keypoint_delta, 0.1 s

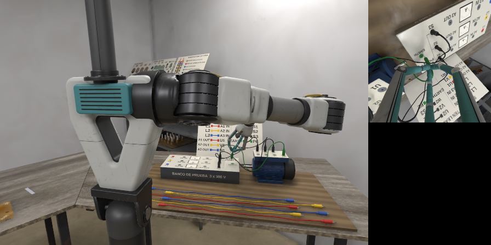R 254 398 1115, -21 85 49, -34 -53 77, 0, tips 0 -3 199, 3 4 200, -5 3 200. Base. Camera 1461, -1 21 98, 100 3 0

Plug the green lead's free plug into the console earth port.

R507509498520531453479467546t500531484i463476476m539477476 B500500500
